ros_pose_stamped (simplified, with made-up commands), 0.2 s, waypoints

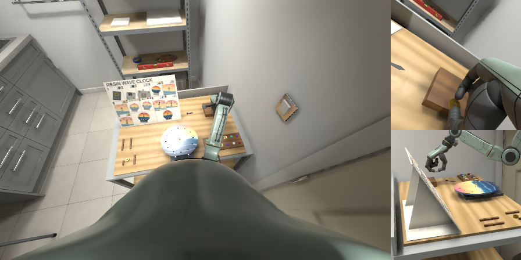R 688 -149 90, 1 -1 -100, 100 0 2, 7, tips 22 37 129, 24 74 131, 8 53 79, -13 51 70. Base. Camera 99 -3 789, 53 -2 -85, -4 -100 0
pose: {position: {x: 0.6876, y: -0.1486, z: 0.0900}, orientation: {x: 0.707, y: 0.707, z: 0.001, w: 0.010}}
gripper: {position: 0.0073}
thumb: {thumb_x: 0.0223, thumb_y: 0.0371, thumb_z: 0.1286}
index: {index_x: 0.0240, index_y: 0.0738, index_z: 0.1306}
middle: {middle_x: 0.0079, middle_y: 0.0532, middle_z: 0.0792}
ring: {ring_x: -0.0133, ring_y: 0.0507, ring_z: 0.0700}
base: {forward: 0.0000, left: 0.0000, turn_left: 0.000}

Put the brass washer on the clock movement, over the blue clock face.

pose: {position: {x: 0.6531, y: -0.1080, z: 0.0889}, orientation: {x: 0.666, y: 0.746, z: 0.001, w: 0.004}}
gripper: {position: 0.0000}
thumb: {thumb_x: 0.0223, thumb_y: 0.0421, thumb_z: 0.1266}
index: {index_x: 0.0247, index_y: 0.0701, index_z: 0.1293}
middle: {middle_x: 0.0079, middle_y: 0.0542, middle_z: 0.0762}
ring: {ring_x: -0.0133, ring_y: 0.0508, ring_z: 0.0688}
